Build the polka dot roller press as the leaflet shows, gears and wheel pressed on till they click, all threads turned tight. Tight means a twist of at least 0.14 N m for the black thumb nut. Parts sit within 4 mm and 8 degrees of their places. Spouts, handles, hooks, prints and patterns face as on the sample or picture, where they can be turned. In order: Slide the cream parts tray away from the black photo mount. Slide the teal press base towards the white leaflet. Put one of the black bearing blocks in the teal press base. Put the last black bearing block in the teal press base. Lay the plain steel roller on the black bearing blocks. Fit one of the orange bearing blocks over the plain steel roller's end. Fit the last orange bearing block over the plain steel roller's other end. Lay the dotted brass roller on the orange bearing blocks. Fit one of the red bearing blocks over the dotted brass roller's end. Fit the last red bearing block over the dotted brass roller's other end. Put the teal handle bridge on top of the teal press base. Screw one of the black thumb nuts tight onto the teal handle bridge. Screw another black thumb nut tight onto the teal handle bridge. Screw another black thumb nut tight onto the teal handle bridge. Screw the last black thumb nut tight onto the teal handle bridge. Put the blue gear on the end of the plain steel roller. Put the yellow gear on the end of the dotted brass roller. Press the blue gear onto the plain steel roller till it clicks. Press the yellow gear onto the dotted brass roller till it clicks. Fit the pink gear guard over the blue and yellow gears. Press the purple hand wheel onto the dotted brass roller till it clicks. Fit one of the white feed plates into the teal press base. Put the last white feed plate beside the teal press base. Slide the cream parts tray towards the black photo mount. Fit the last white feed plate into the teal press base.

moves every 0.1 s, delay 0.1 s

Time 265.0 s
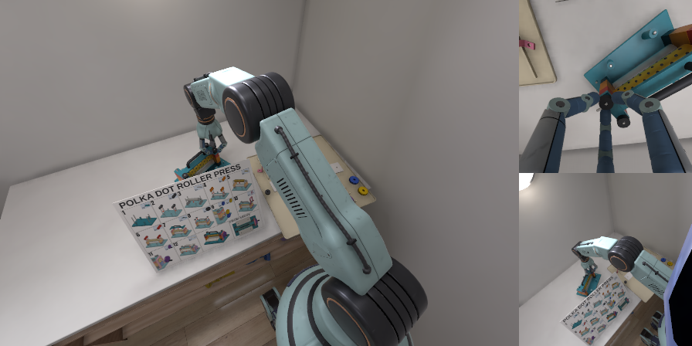C554 R454654390500600500403500523019t500483647i516509647m485509647e501557325 E474554

R501500500500522500500t500503499i496498498m505498498
R501501499500542499500t500510495i486492492m515492492
R500501499500552499500t500516490i476487485m522486485
R500500499500554500500t500513493i479491488m516487489
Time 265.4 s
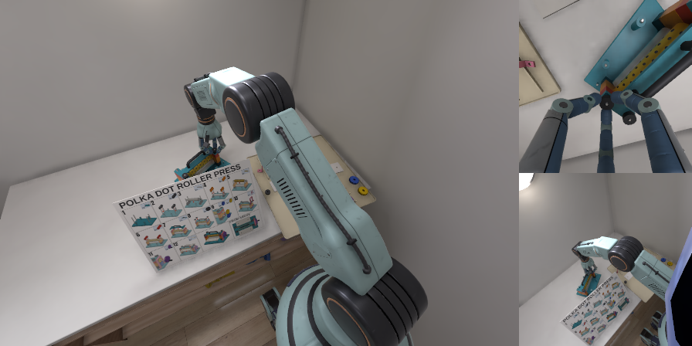C554 R454654390501600500421501562016t500485646i516506646m488511646e501557325 E474554

R500500499500554500500t500512494i479496490m513485490
R500499499500553500500t500512494i476499489m512481490
R499499499501553500500t500514492i472501487m511477488
R499499500501554500500t500516491i469504485m511473486
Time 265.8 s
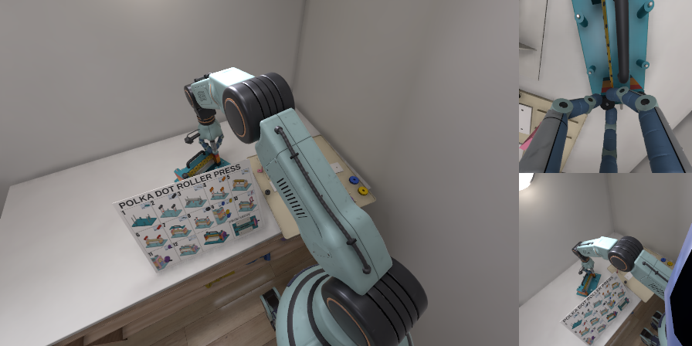C554 R454654390500600500500500600016t500486645i517496644m495516644e501556325 E474554

R499499500500555500500t501517490i469508486m510469485
R501498500500554500500t501516490i471511487m509466484
R501498500501555500500t501516490i472513488m507465484
R501498501501555499500t501517490i473515489
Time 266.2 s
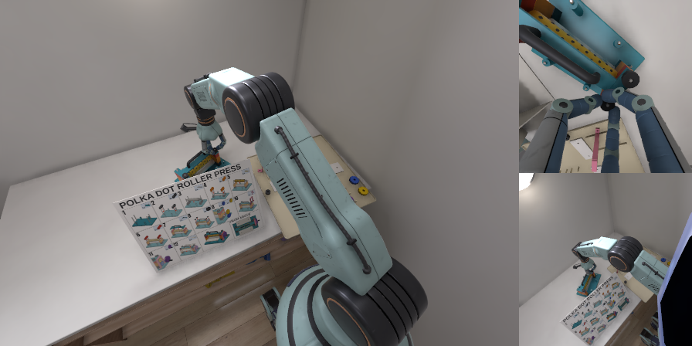C554 R454654389500600500573500568013t500488644i511493642m501519642e501556325 E474554

R503497500500555499500t502516491i476516491m503463486
R504497500500554500500t500515492i484504492m508475489
R504499501500555500500i484504493m503477493
R504499501501551499500
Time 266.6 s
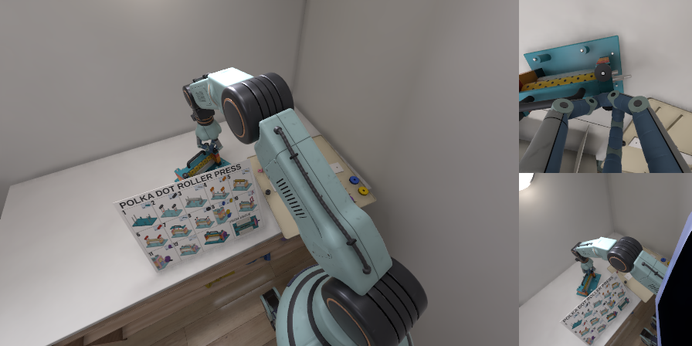C554 R453654389499600499600501504013t500489643i508490639m512516636e501556325 E474554

R505499502501532499500t500516492i482505492m496481498
hold
hold
R507500504500501499500i481505491m502492497
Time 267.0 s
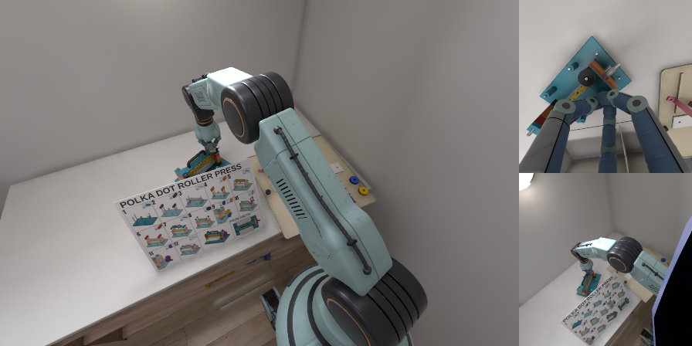C554 R453654389499600500594501467004t500492644i508489640m508502636e501556325 E474554

Rt500514492
hold
R508500504t500513492i482503491m502493497
Rt500507495i487506495m496496501
Rt500495500i500513502m483504507
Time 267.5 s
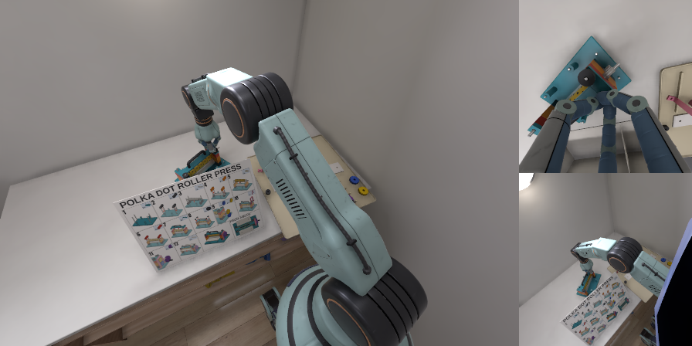C554 R453654389500600500594500466004t500492644i509489640m508502636e501556325 E474554

Rt500487502i510519506m474509510
Rt500486503i512520507m474512511
Rt500491502i510519506m475511509
Ri508515504m478512509
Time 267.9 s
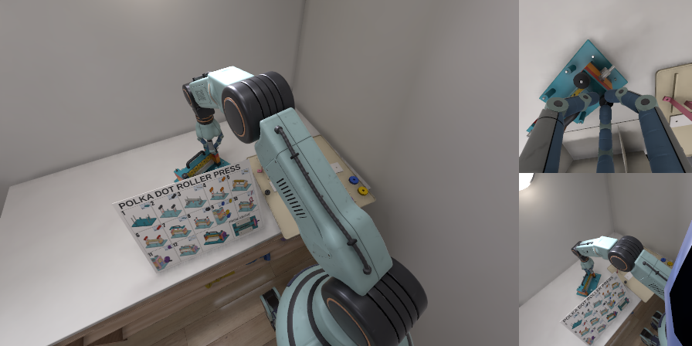C554 R454653390500600500594501466020t500477646i520508646m491505640e501556325 E474554

Ri502508502m477513509
R501505499499495500500i499502500m477513509
R501503499499475500500m476513509
R500498500500453500500m496502501
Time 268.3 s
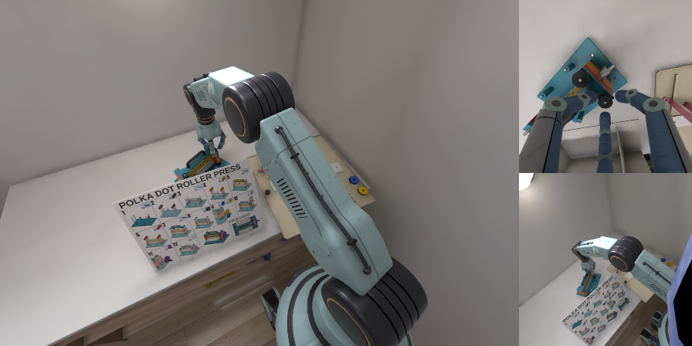C554 R454653390500600500600500491039t500477646i520512647m468517650e501556325 E474554

R500496500500444500500m509496498
R501498500500442500500m511494497
R501499500500442501500m508496498
R501499500499442501500
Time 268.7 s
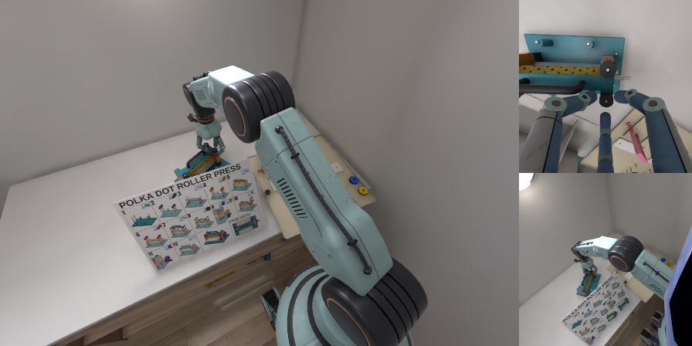C554 R454652390500600500571500571031t500477646i520512646m479512647e501555325 E474554

R501501500499442500500
R500502501500442500500
R500503501500442500500
R500504500500446500500
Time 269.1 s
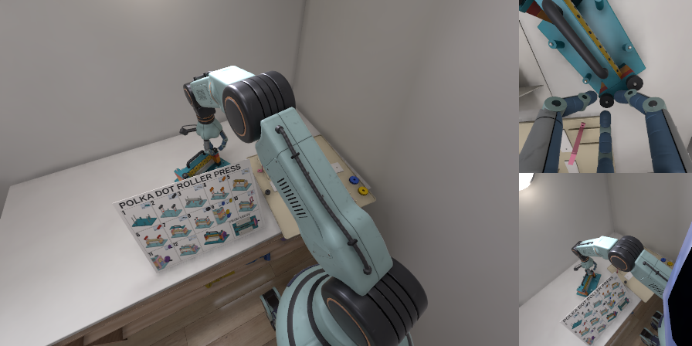C554 R455653390500600500491500600030t500477646i520512646m480511647e501556325 E474554

R500503500500466500500
hold
hold
hold
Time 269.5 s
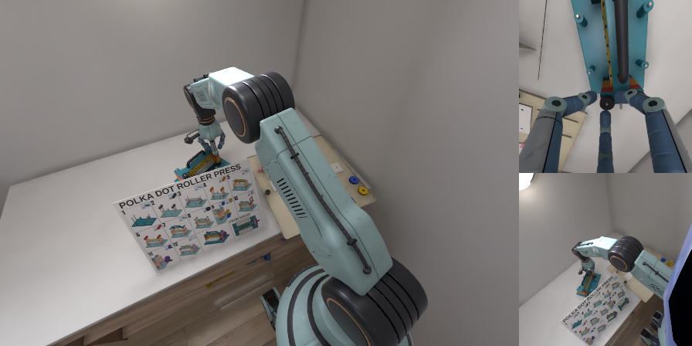C554 R454654390501600500472500596030t500477646i520512646m480511647e501556325 E474554

hold
R499500500499500501500t500504500i496498500m504498500
hold
R500500501t500504500i496498500m504498500
Rt500504500i496497500m505497500
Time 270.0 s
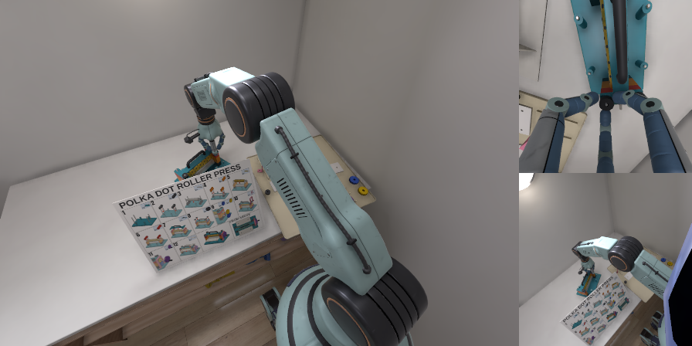C554 R454654390500600499471501596022t500481646i517510647m484509647e501557326 E474554

Rt500504500i496497500
Rt500504500i500499500m505497500
Rt500506497i491495495m509495495
R500500500500503500500t500513492i481489488m518490488
R500500500500517500500t500514492i480489488m518489487
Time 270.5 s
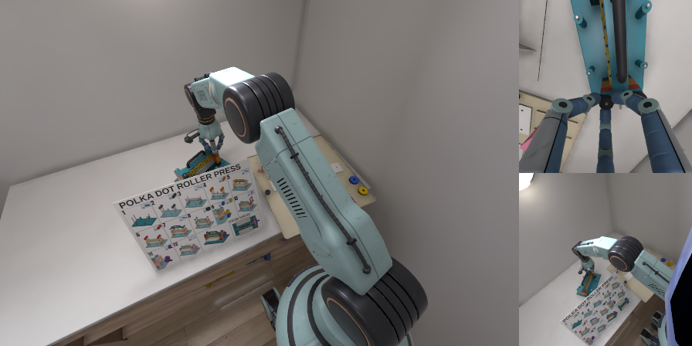C554 R454654390500600499472501596017t500484646i515509647m487508647e501557326 E474554

R499500499500531500500t500512493i481490489m517491489
R499499499501537500500t500512494i481492489m515490490
R499499499501540500500t500513494i479493489m515488490
R499499499500540500500t500514493i476495487m516484488
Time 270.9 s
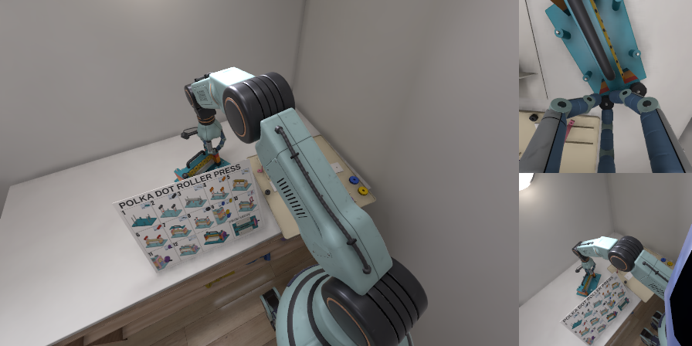C554 R454654390499600500518500598016t500485645i517504646m490511646e501556325 E474554

R499499500500539500500t500515492i472496485m517480486
R499499500500540500500t500516491i469497483m516477484
R499499500500538500500i468501484m514474485
R499499501500524500500t501516491i467504484m511471485
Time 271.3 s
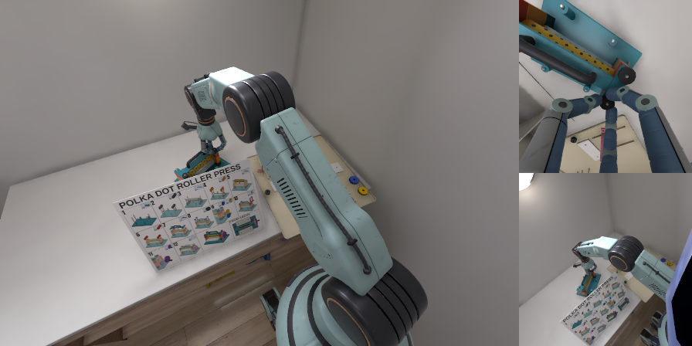C554 R454654389499600500569501572016t500486645i518498645m495516644e501556325 E474554

Rt501516491i467507485m510468485
Rt501517491i470507486m509467484
Rt501517490i470508486m509466483
Rt501518489i468508484m510464481
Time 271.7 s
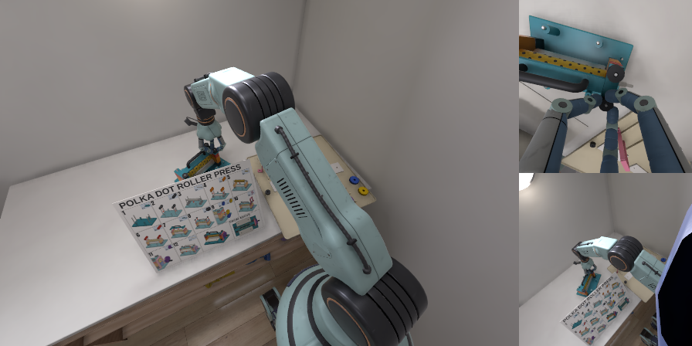C554 R454654390499600500579501562015t500486645i515499644m495516645e501556325 E474554

Rt502520488i467508483m511463480
R502498499500503500500t502520488
R502498499500512499500t502520488i467508483m512462479
R501499499500522499500t502520488
R501498499500527500500t502519488
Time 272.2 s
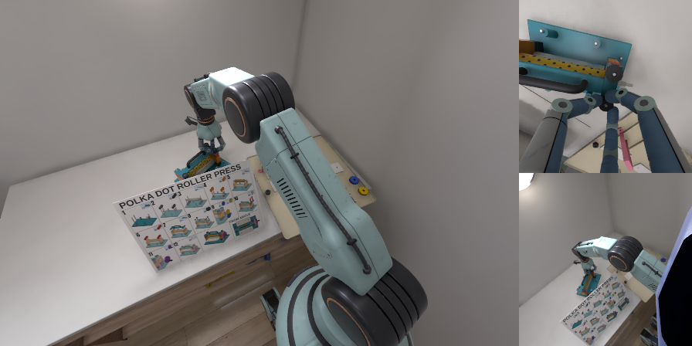C554 R454654390500600500585500552014t500487645i514499644m496517644e501557325 E474554

R502498499500529500500t502519489
R502498499501529500500t502519489
R502498500501527499500t502519489m507460481
R502498500500517499500t503519489
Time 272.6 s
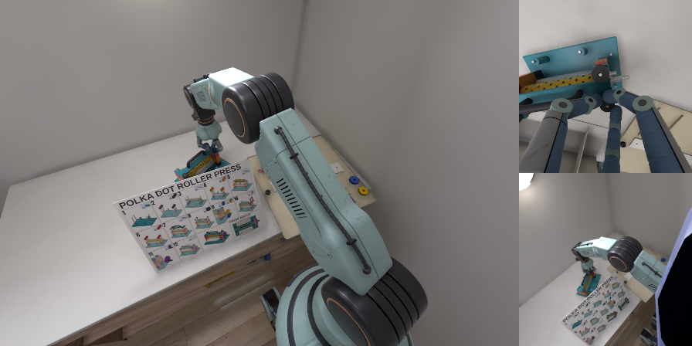C554 R453654390499600501599501513014t500487644i513496643m500519643e501557325 E474554

Rt503519489
Rt503518489i471513486
Rt503518489
R503497498500500500500t502514492i478510490m511469484
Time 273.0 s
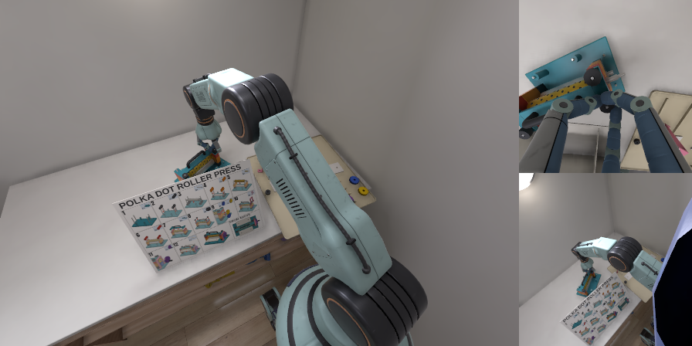C554 R453654390500600500600500503013t500488644i511494642m500519643e501557325 E474554

Rt501505497i492502497m504489496
Rt500499500i501501500m499501500
R502497498t500497500i502503500m497502500
Rt500496500i503504500m494502501
Rt500493501i506511502m487500502
